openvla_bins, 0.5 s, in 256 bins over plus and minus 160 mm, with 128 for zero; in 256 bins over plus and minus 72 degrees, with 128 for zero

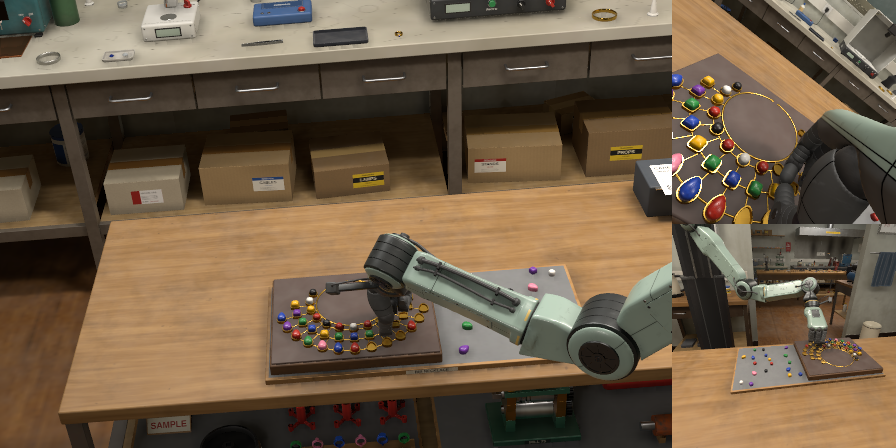R 87 179 1816, 7 83 56, 3 -56 83, 0, tips 22 46 129, 25 66 131, 8 52 89, -13 48 80. Camera 1216, -7 -83 -56

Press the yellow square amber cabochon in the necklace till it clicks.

130 137 133 128 128 128 0 129 133 126 129 123 126 128 128 125 128 128 125
